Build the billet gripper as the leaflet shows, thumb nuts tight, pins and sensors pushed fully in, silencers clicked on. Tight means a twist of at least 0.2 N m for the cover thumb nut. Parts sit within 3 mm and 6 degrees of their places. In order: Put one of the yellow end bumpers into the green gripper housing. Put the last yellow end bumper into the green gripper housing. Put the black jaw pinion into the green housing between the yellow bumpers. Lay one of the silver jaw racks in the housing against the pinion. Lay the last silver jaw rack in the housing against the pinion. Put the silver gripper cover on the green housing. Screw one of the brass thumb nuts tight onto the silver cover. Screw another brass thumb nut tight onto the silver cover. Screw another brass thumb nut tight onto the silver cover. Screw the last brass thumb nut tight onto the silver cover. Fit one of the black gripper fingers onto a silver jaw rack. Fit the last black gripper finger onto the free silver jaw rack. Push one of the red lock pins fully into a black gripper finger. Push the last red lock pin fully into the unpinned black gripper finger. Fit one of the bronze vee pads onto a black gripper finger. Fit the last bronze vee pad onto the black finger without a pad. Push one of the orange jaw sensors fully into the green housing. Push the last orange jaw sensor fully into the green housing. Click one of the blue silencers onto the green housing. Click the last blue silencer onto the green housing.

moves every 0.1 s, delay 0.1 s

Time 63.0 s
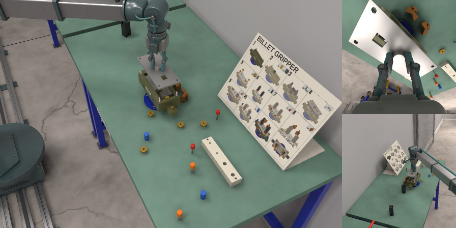C546 R488712514500600500594500467028e464657521

R500508500
hold
hold
hold
R500500500
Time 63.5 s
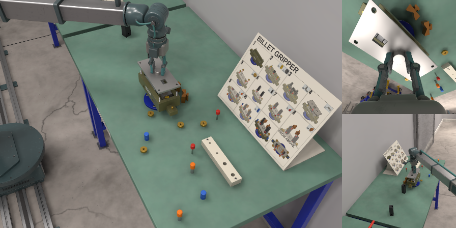C546 R488717514500600500594500467028e464662520

R500502500
R500504500
R499505500
R499505500
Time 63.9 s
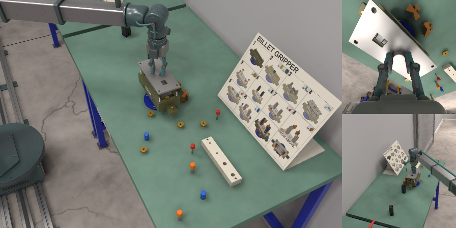C546 R488718514500600500594500467028e464663520

R499505500
R500505500
R500505500
R500505500
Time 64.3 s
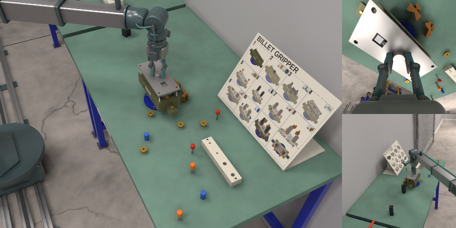C546 R488720514500600500594500467028e464665520

R500505500
R500505500
R500505500
R499505501
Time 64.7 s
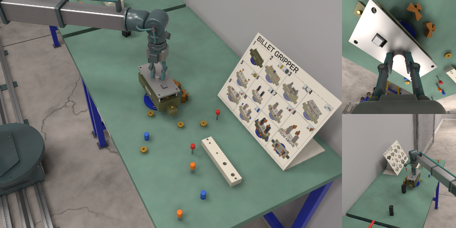C546 R488723514500600500594500467028e464667520

R499505501
R500505500
R500505500
R500505500
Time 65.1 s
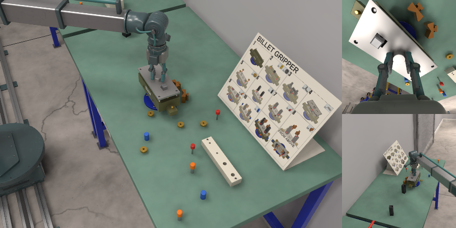C546 R488725514500600500594500467028e464669520

R500505500
R499505500
R499505500
R500505500
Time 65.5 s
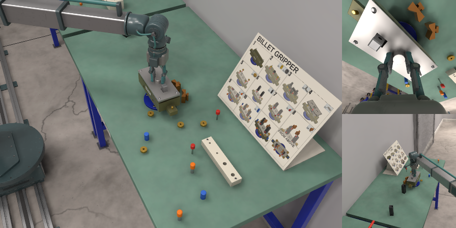C546 R488728514500600500594500467028e464671520

R500505500
R500504500
hold
hold
R500502500500500500510
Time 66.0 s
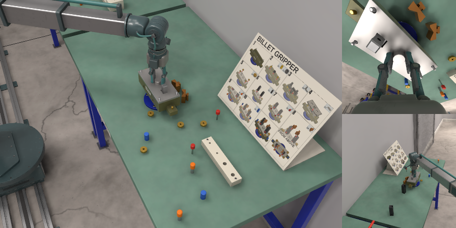C546 R488729514500600500594500467028e464673520

R500501500500500500507
R500500500
hold
hold
hold
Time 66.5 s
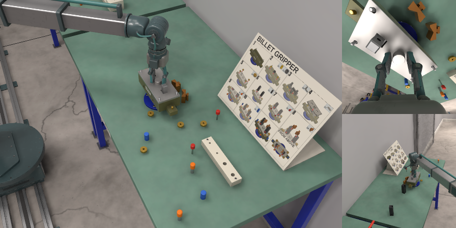C546 R488729514500600500594500467035e464673520

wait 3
R500496500
R500491500
R502483501500499500500
R505478503500496500500
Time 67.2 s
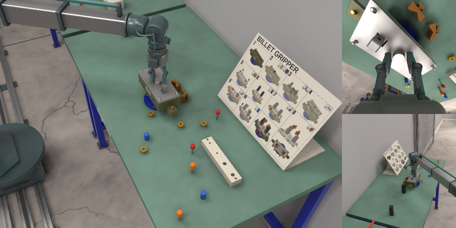C546 R488728514500600500594500467035e464671520

R513478508500490500500
R521483514500484500503
R532493520500476500500
R538503523500471500500
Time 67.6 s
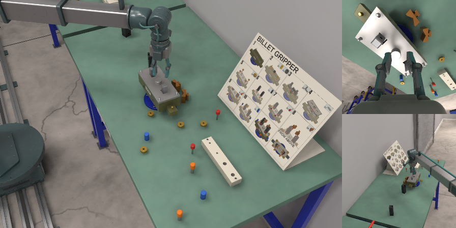C546 R492721516500600500597500477035e468665522

R538510523500471500500
R532513520500475500500
R522511513500483499500
R513509507501490499500
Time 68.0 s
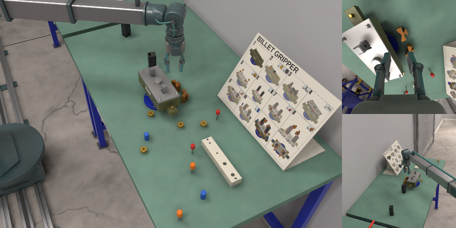C546 R505723524499600500599501512038e481667529

R505505503
R501502501500499500500
hold
R500500500
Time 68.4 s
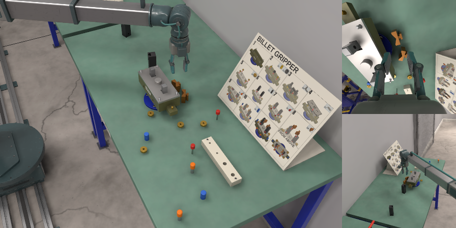C546 R508725526500600500598500521038e484669530

hold
B500499500
B500493500
B500481500
B499466500
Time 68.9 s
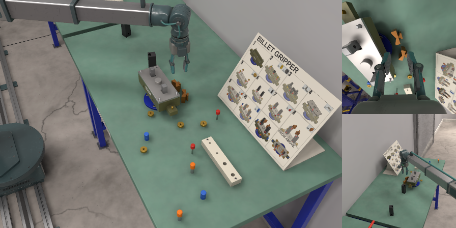C546 R509725525500600500598500520038e484669530

B499454499
B499446499
B498441500
B499440500
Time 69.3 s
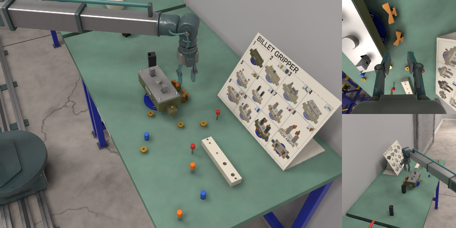C546 R517725508500600500598500520038e492669513

B499442499
B499448499
B500457500
B499468500
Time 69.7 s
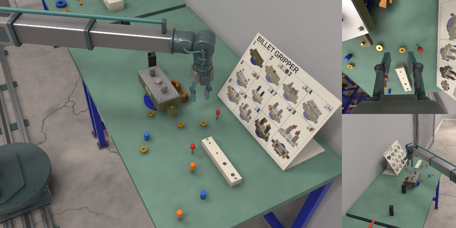C546 R528725484500600500598500520038e503669489

B499482500
hold
hold
hold
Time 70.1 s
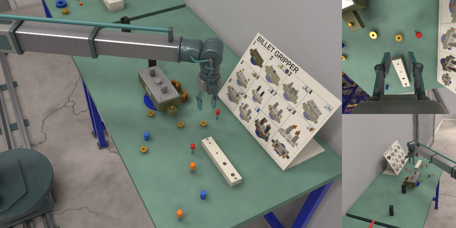C546 R532725476500600500598500520038e507669481

hold
hold
hold
hold
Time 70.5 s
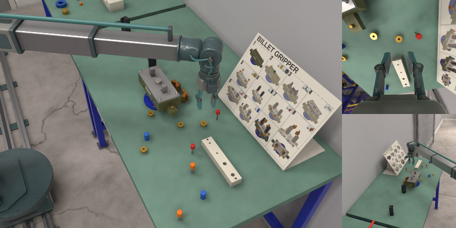C546 R531725477500600500598500520038e507669482

hold
R500505500
R500512501
R500523502
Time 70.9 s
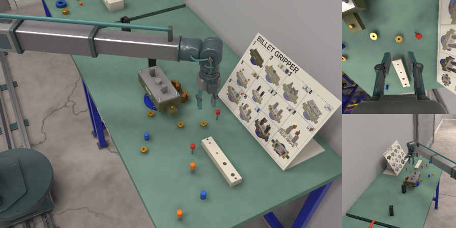C546 R531725477500600500598500520038e507669481

R500532503
R500538504
R499539504
R499531503
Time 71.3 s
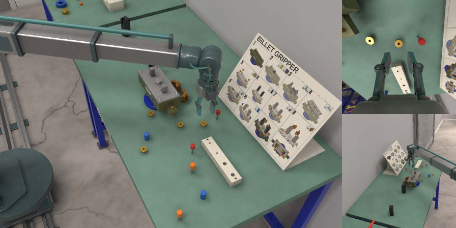C546 R531736477500600500598500520038e507678482

R499522502
R500511501
hold
hold
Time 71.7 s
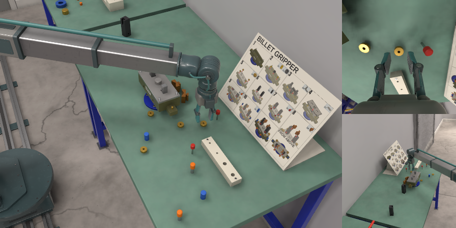C546 R531745478500600500598500520038e507687483

hold
R500507500500499500500
R500514499
R500519499
R500518499
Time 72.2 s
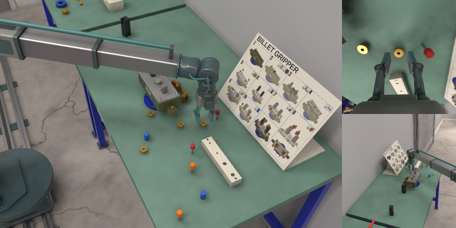C546 R531747478500600500598500521038e507689483

R499512500
hold
hold
R500500500500500500477
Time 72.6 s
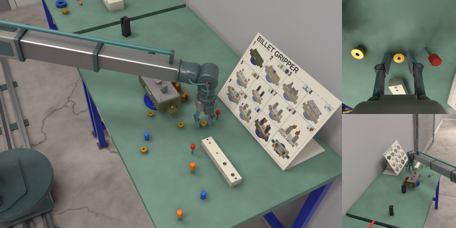C546 R531752478500600500598500521038e507693483

hold
hold
hold
hold
hold
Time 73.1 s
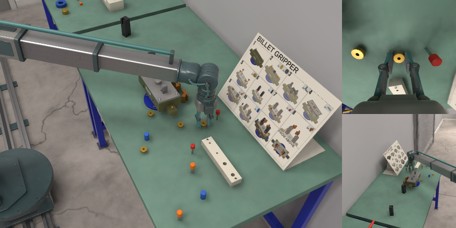C546 R531752478500600500598500521026e507693483

hold
hold
R498495501500498500500
R496490503500495500500
R489479508500487500500
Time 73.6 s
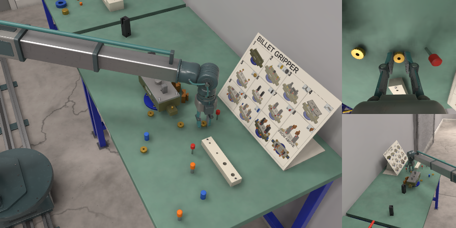C546 R531752478500600500598500521024e507693483

R482470514500479500500
R473459520500470500500
R466453525500463500500
R462449528500458500500
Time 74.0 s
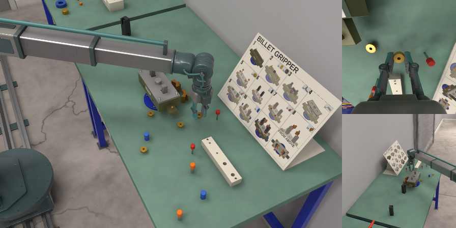C546 R525742483500600500590500543024e501684487

R461450529500456500500
R465458526500459501500
R470470522500465501500
R479487516500475501500
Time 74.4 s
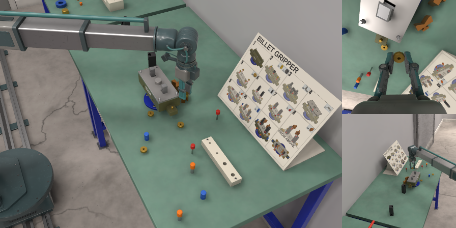C546 R512724493501600499556500583024e487668496

R486500510500483500500
R493509505
R497511502
R500508501501499500500
